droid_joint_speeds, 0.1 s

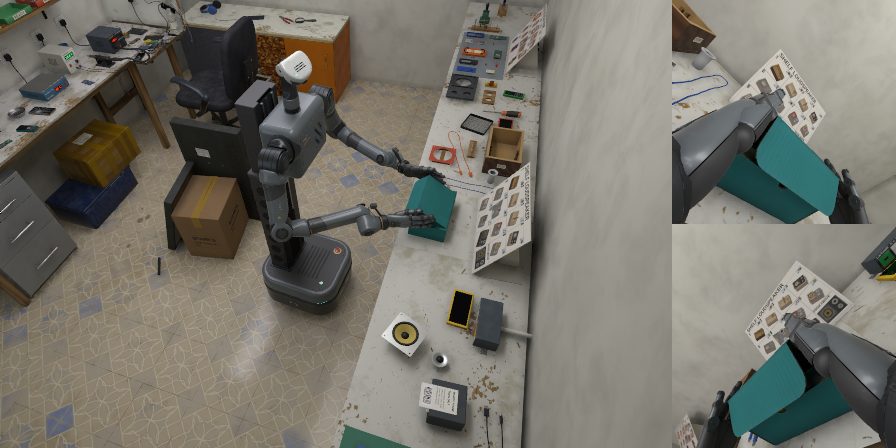R joints 3 22 -32 106 37 -4 73, 583 -17 934, 28 96 1, 96 -28 3, 25, tips 58 103 74, 33 143 97, 6 147 108, -22 141 100. L joints -5 30 -22 113 55 -5 59, 576 117 937, 39 -92 0, -92 -39 -3, 26, tips 58 -103 74, 33 -143 96, 6 -148 107, -22 -142 100. Torso joints 658. Base. Camera 810 -1252 2260, -28 59 -76, 92 38 -5

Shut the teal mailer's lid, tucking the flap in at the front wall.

[0.08, 0.42, 0.04, 0.11, 0.27, -0.07, 0.22, 0.75, 0.000, 0.000, 0.000, 0.000, 0.000, 0.000, 0.000, -0.011, 0.008, 0.000, 0.000, 0.000, -0.02, 0.38, 0.10, 0.08, 0.21, -0.03, 0.17, 0.75, 0.000, 0.000, 0.000, 0.000, 0.000, 0.000, 0.000, 0.000, 0.000, 0.000, 0.000, 0.000, 0.001, 0.000, 0.000, 0.00]
